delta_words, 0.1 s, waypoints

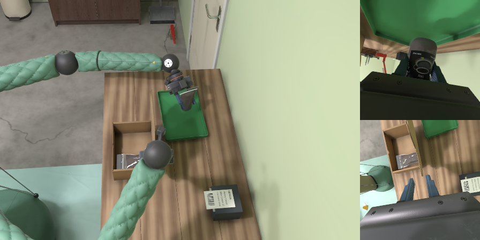R -23 1112 662, -5 89 45, 99 0 11, 30. L 114 1290 1074, 44 57 -69, 85 -2 53, 49. Base. Camera 1382, 5 80 60, 100 -6 0

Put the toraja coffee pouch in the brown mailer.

R right 0 tipaway 0 L left 37 up 45 away 10 tipaway 7 cw 5 tipright 6 close 1 B500501500
